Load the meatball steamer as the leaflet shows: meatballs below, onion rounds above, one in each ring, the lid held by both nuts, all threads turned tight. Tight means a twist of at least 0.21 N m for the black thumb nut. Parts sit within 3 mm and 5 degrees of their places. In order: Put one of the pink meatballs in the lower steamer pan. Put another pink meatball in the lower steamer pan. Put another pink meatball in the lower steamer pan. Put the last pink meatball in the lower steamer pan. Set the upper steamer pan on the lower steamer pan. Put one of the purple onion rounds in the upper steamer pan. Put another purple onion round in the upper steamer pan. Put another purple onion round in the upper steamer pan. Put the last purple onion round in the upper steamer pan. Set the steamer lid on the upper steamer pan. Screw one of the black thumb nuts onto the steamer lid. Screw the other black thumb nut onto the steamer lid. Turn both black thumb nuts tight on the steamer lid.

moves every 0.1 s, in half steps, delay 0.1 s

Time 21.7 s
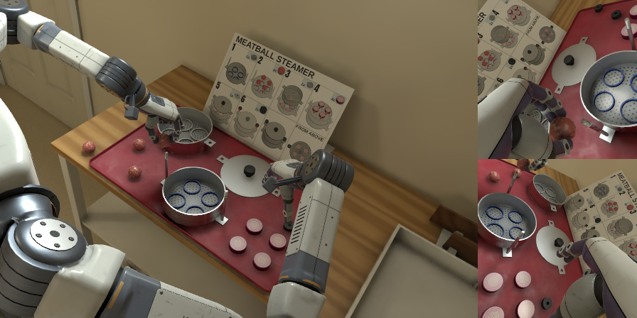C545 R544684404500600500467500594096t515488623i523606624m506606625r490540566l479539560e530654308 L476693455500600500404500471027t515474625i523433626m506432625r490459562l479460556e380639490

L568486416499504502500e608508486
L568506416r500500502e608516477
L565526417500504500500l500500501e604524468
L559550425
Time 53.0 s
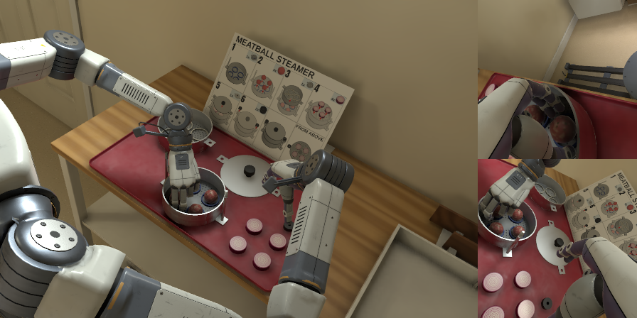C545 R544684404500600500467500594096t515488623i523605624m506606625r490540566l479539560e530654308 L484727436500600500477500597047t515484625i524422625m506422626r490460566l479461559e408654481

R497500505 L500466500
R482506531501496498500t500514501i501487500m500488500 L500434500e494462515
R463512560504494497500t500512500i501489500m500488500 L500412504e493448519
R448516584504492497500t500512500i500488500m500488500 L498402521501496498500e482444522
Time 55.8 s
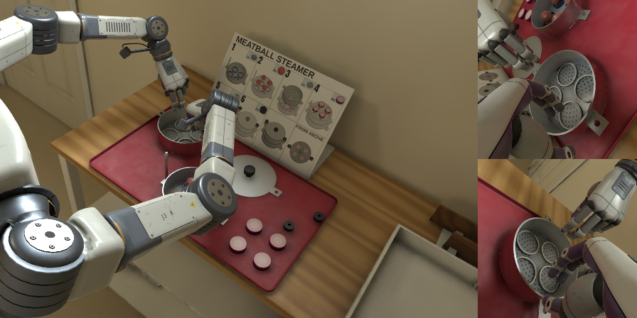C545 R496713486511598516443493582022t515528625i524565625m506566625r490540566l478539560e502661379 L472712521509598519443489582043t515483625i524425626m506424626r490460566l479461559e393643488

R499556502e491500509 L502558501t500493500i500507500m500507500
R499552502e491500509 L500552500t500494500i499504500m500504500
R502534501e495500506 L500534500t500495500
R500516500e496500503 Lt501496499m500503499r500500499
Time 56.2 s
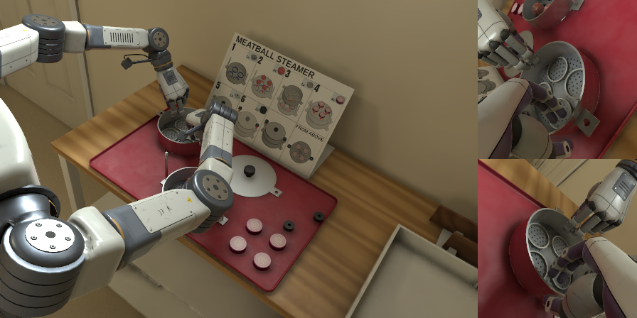C545 R496723486510598516443493582022t515528625i524565625m506566625r490540566l478539560e500661381 L472723521509598519443489582024t515473625i523434626m506434626r490460566l479461559e397648486

L500502500t500498500m500501500r500499500
L500500500t500499500
hold
Rt500506500i500496500m500495500 Lt500495500i500505500m500506500
Lt500494500
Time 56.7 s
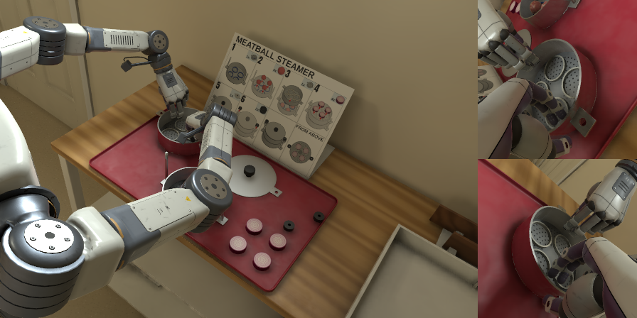C545 R496723486511598516443493582022t515529625i524565625m506565625r490540566l478539560e500661381 L472723521509598519443489582022t515472625i523435626m506435626r490459566l479461559e397648486

Rt500506500i500496500m500495500 Lt500494500i500506500m500506500
Rt500505500i500496500m500495500 Lt500495500i500506500m500506500
Rt500505500i500496500m500495500 Lt500495500i500506500m500506500
Rt500505500i500496500m500495500 Lt500495500i500506500m500506500
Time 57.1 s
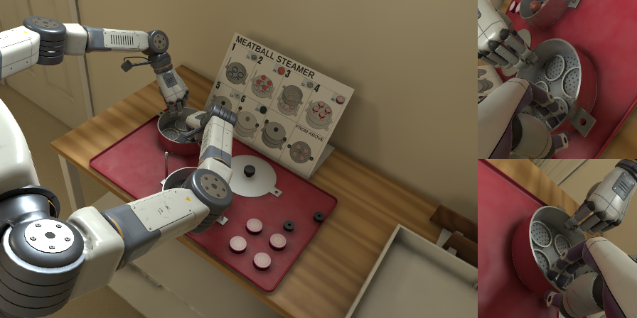C545 R496723486511598516443493582008t515536625i524560625m506559625r490540566l478539560e500661381 L472723521509598519443489582007t515465625i523443626m506443626r490459566l479461559e397648486

Rt500500499i500495500m500495500 Lt500495499i500506499m500501499
Ri500495500m500495500 Lt500495500i500503500m500502499
R500500500i500495500m500499500 Lt501489496i499505498m499507497r500500499
Rt500501500i499499500m500499499 Lt502480491i498510495m499511494r500500497l500500498
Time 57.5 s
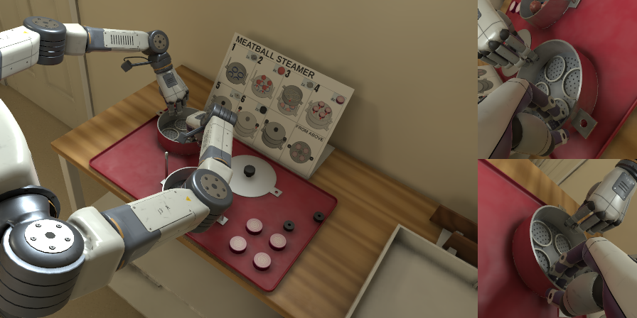C545 R495723486511598516443493582002t515537624i524554625m506554626r490540566l478539560e500661381 L472723521509598519443489582000t515461625i524446626m506446626r490459566l479461559e397648486

Rt501511497i498496498m500495497r500500498l501500498 Lt502480491m499511494
Rt502521492i497491495m499490494r500500497 Lt502480492i497511496m499512495r500500497l501500497
R503496499t503526488i497488494m499486492l501500497 L500496500m499511495r499500497
R501480498r500500497e513486497 L500478500l501499498
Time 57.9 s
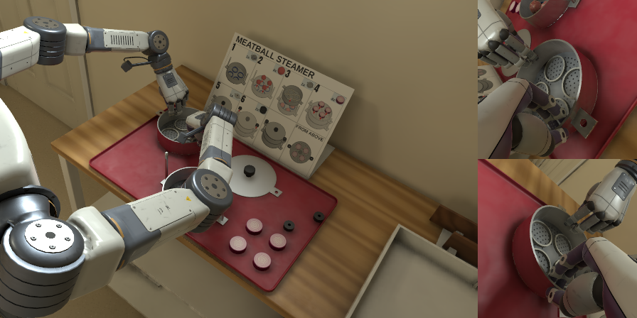C545 R496723486511598516443493582000t515540623i523553625m506553625r490540564l479540558e500661381 L472723521509598519443489582000t515460624i524448625m506447626r491459563l479461556e397648486

R502456496r500500497l501500498e525476490 L501456498r500500497l500500498
R503428486i498488495r500500497l500500498e544466475 L502428487t503478491i498511495l500500498
R503408472r500500497l500500498e557460464 L503408472t503476490m499512494r500499497l500500498
R509402453l500500498e567458449 L508400454t503474488i497513494m499513493l500499498
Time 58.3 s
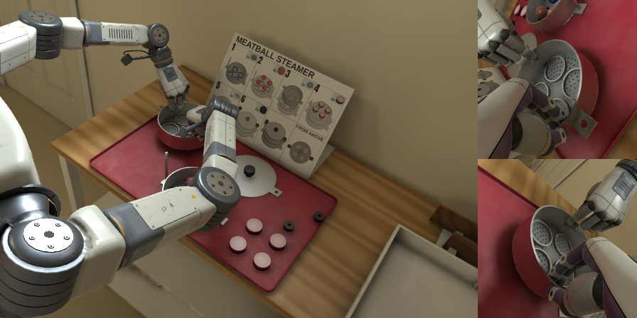C545 R496713485511598516444493582000t516541623i523553625m509553625r490540561l479540555e508655377 L473713519509598519443489582000t515460624i524448626m506447626r490460560l479461554e392642489

R511408434r500501497l500501498e570464435 L511406436t504471486m500514492r500499497l500499498
R515422418e569468423 L514422420i496513494
R517436410r500501498l500501498e563474417 L516436412m503515492r500499498l500499499
R519448402e557478410 L518448404
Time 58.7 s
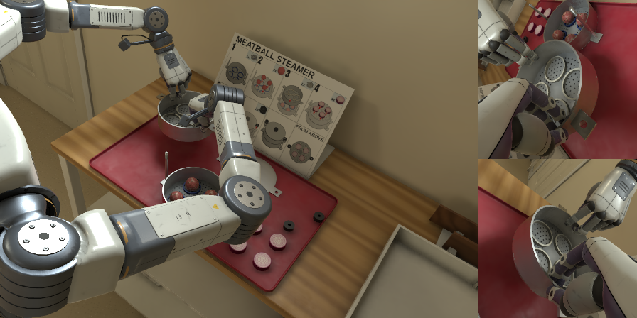C545 R499694469511598516444493582000t516541623i523553625m509553625r490541558l478541553e522648362 L475694503509598519443489582000t514460624i523448625m504447626r490458557l478459552e384634491

R519458397499498502500e549484404 L519458397
R520468391r499501499l500501499e543486398 L519468393
R520478391 L520478391t502472487m498514493r499499500
R521488389 L519488388
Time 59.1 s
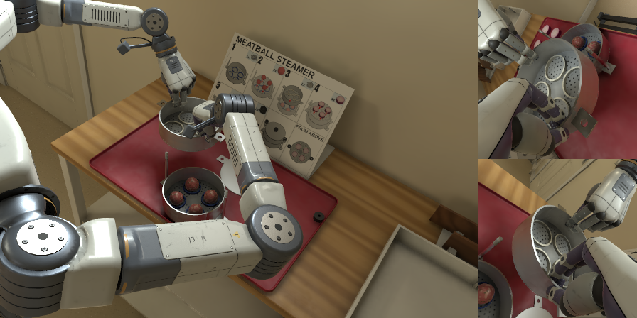C545 R503687448511598517443492582000t516541623i523553625m509553625r490541556l478542551e531645342 L479687482509598519443489582000t516460624i522448625m505447626r490458556l478459551e383630491

R521498389i497489495m496486492r500502499 L521496389
R521512389 L520510391m504516491e533494497
R521526398 L519526397
R514550429e496510428 L512550428
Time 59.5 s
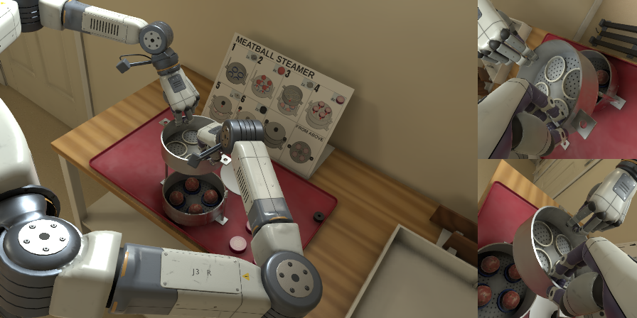C545 R507689426510598517443492582000t515541623i522553625m507553625r490543556l478542551e533646320 L483689460509598519444489582000t515460624i522448625m504447626r490457556l478459551e389629491

R507564465e493516461 L507566465
R501552489 L501554489
hold
hold
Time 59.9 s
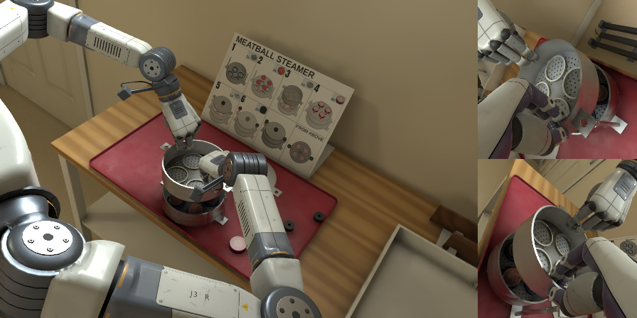C545 R507698421510598516443492582000t515541623i522553625m507553625r490543556l478542551e532649315 L484698456509598519443489582000t516460624i522448625m505447626r490457556l478459551e392633490

Lt501472487m499515491
hold
R501502498501502498500 L500504500
R501508498 L500510500501500498500m496513493
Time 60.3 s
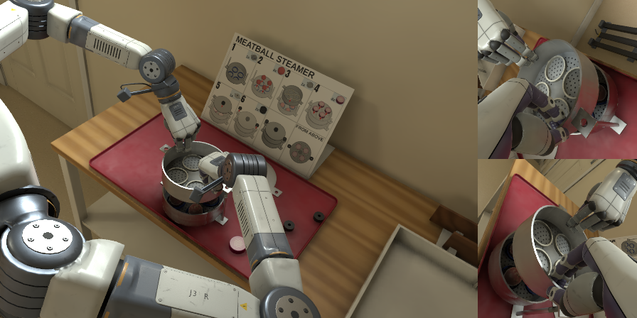C545 R507698421510598516443492582000t515541623i522553625m507553625r490543556l478542551e532649315 L484698455509598519443489582000t516460624i522448625m509448625r490457556l478459551e392633490

R499512497501502498500 L501512498502500496500
R499508497 L499510497
R499508497501500498500 L498510499
R501512498 L500512500
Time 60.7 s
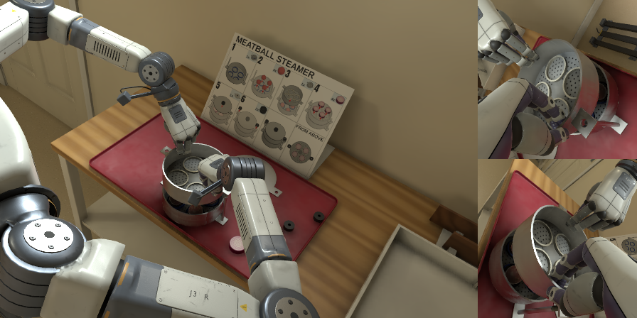C545 R507700421512598517444492582000t515541623i522553625m507553625r490543556l478542551e532650314 L484700455511598519443490582000t515460624i522448625m509448626r490457556l478459551e391634490

R500512500 L500512500
R500506500
hold
hold
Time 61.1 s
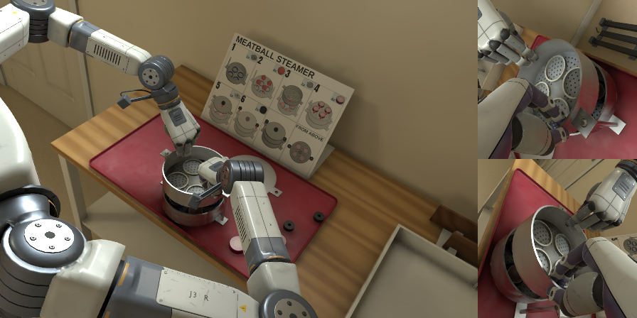C545 R507702421512598517443493582000t515541623i522553625m507553625r490543556l478542551e532651314 L484702455510598519443490582000t515460624i522448625m509448626r490457556l478459551e391635490

R501518498 L500518500
R500536500 L500538500
R500542500 L500544500
R500530500 L499532502i498512495m496514492
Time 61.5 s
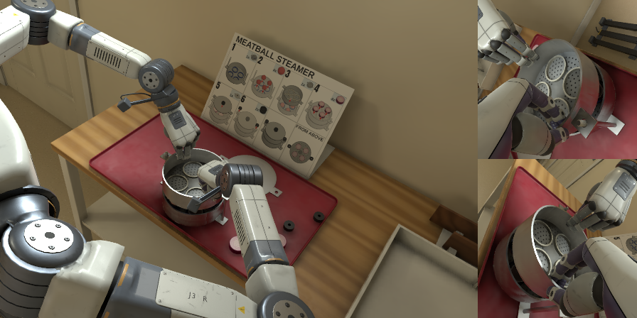C545 R507708421512598517443493582000t515541623i522553625m507553625r490543556l478542551e531653314 L484708455510598519443490582000t515460624i522448625m509448626r490457556l478459551e392638489

R500518500 L498516499
R498504499
hold
R500500500
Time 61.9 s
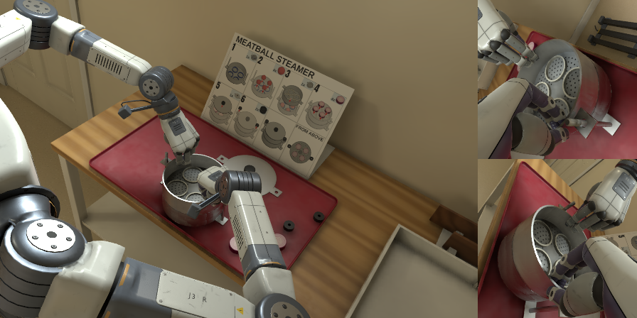C545 R507710421512598517443493582000t515541623i522553625m507553625r490543556l478542551e530654314 L484710455511598519443490582000t515460624i523448625m508448626r490457556l478459551e392639489

hold
Rt501512496i500495498m499492496 Lt501485494i499506497m498507496
R502500501500502500500t499500500i500499500m500499500 L501502503502502501500t500501500i500501500m500501500
Rt500498500i500502500m500502500 Lt500502500i500498500m500498500
Rt500496500i500504500m500504500 Lt500504500i500496500m501496500
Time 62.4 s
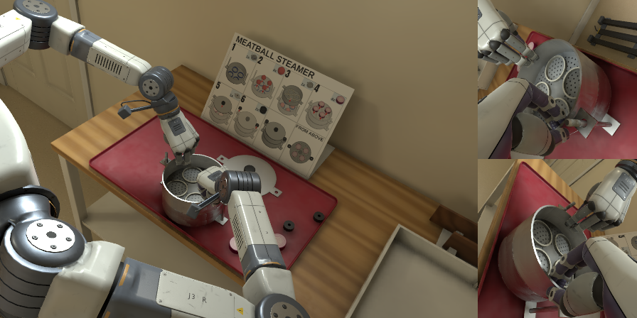C545 R507710421512598517444493583000t515539624i523554625m507554625r490543556l478542551e530654314 L484710455511597520444489582000t516462625i524447626m508447626r490457556l478459551e393639489

R500502500500502500500t500490500i500511500m500512499r500499502l500499501 Lt499509500i500491500m501487500r500501502l500501502
Rt500488500i500512500m499513499r500497503l501498505 L500500500500502500500t499512500i500485500m500485499r500502504l500501504
R500500500t500492500i501508500m499509500r500499505l500499503 Lt500508500i500489500m498490500r500501503l500501503
Rt500496501m499502501r500499503l501498504 Li500495500m498497500r500501506l501501505
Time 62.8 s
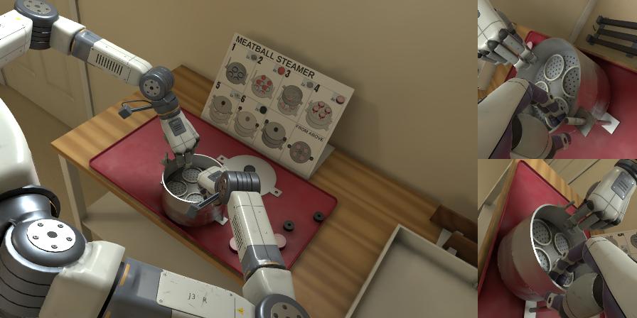C545 R507710421512598517445493583021t515529624i523565625m507566624r490541558l478540554e530654314 L484710455510597520445489583022t515472625i524436626m509434625r490459559l478460554e393639489

R500492500500502500500t500499501r500501504l501498503 L500490500499498502500m498501500
R500478500499502502500r500499505 L500476500497492501500r500501505l501501504
R504460493496508503500r500499505l500500502 L498454504496484500500r500500502
R507444481494518504500r500499503 L491436509493474501500r500500502e480464508
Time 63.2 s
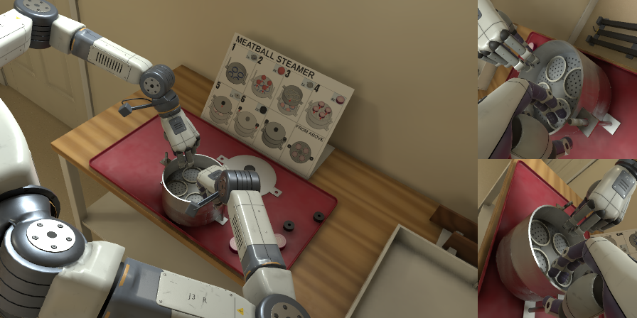C545 R508707420511598516446493584024t515527624i524566625m506566625r490541564l479538557e531652314 L484707455509598519442490581025t515473625i524433626m506433625r490460565l479461559e391637489

R512442463492528507500l500500501 L484424514492470503500
R519454445492532507500l500500501e502462447 L473424522491466504500
R525474434491532509500 L464432531489466503500
R529494430493532510500 L458442539490466502500
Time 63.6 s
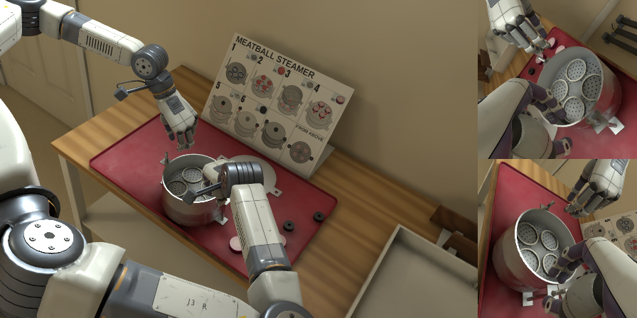C545 R511697412510599509464495593024t515527624i524566625m506566625r490540566l478538559e531646304 L480692459504599515426493566025t515473625i524433626m506433625r490460566l479461559e383629491

R528516433493532510500 L449452546490466502500
R525536439493530510500 L443462549490466502500
R520552452493530510500 L439474554488466501500
R515562467495530511500 L436484555488466501500
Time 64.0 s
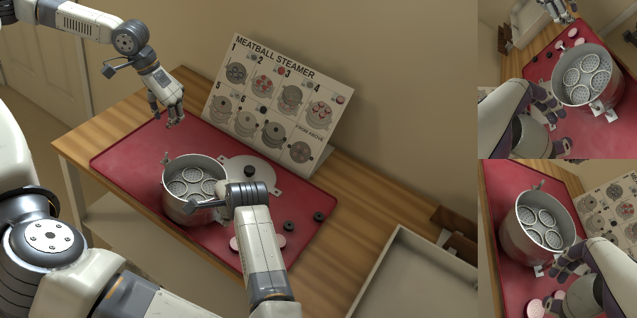C545 R516701398504600502485498599024t515527624i524566625m506566625r490540566l478539559e528645292 L469683468500600508412496547025t515473625i524433626m506433625r490460566l479461559e367627491

R508552484496522507500 L439498554489468499500
R503528495 L446512549491470500500e433496486
L461516536494478499500
R500500500500500500500 L480510517496488500500
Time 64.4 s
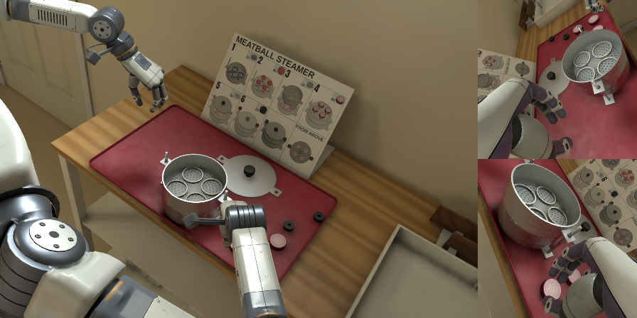C545 R517709395500600500498500600024t515527624i524566625m506566625r490540566l478539559e527647290 L457683478500600501404500527025t515473625i524433626m506433625r490460566l479461559e353626488

R500500500
hold
hold
B500499501
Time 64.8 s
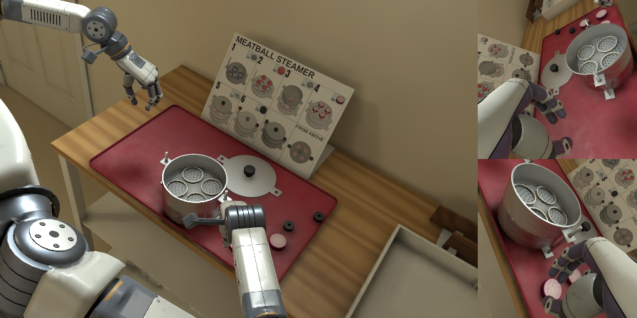C545 R517709395500600500498500600024t515527624i524566625m506566625r490540566l478539559e527647290 L456684479500600500403500524025t515473625i524433626m506433625r490460566l479461559e352627488

B502491511
B505478528
B508463545
L509500496502500501500 B509454556
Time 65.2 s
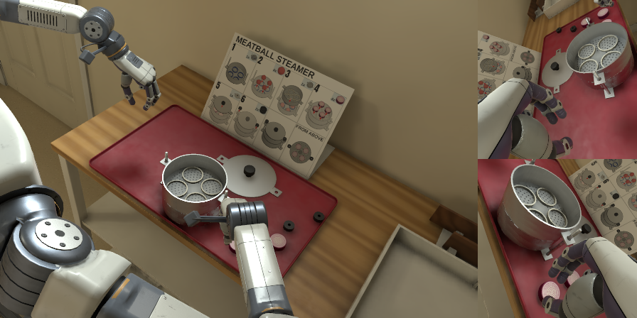C545 R519709398500600500492500600024t515527624i524566625m506566625r490540566l478539559e538647295 L453684479500600499402501518025t515473625i524433626m506433625r490460566l479461559e349627479

B508452558
B505459550
L495500502 B502471536
B500487517
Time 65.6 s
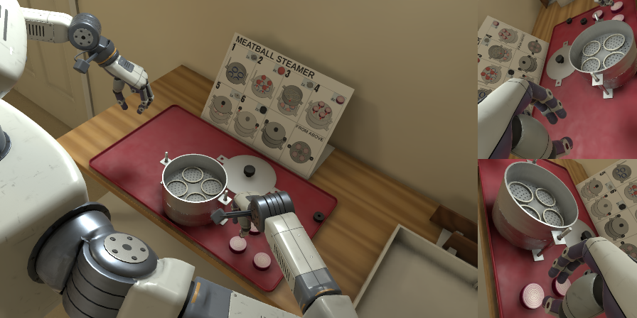C545 R527710403499600500477500597024t515527624i524566625m506566625r490540566l478539559e559647304 L450684473500600500400500503025t515473625i524433626m506433625r490460566l479461559e345627458

hold
hold
hold
hold
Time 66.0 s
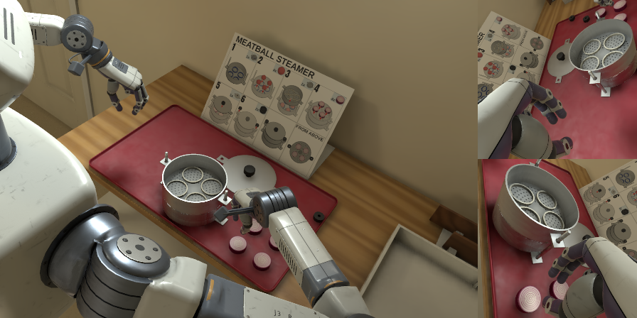C545 R526709405500600500475500597024t515527624i524566625m506566625r490540566l478539559e559647305 L447684473500600500400500501025t515473625i524433626m506433625r490460566l479461559e344627458

hold
hold
hold
hold
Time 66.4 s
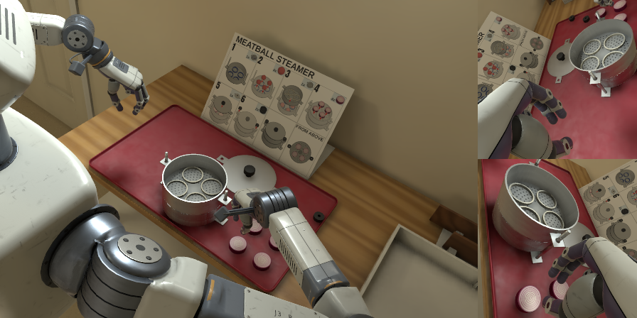C545 R526709404500600500475500597024t515527624i524566625m506566625r490540566l478539559e559647305 L448684472500600500400500501025t515473625i524433626m506433625r490460566l479461559e344627458

hold
hold
R503524499500510500500t500495500i500505501m500505500
R504544500500518500500t500485500i500516501m500516500
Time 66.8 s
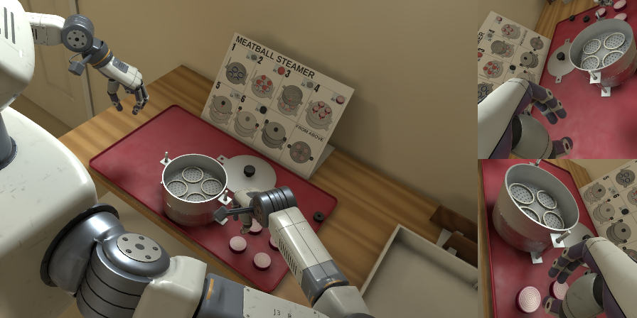C545 R526710405500600500476500597024t515527624i524566625m506566625r490540566l478539559e559648305 L448684473500600500400500501025t515473625i524433626m506433625r490460566l479461559e344627458

R503538499500514500500
R500514500
R500502500
hold
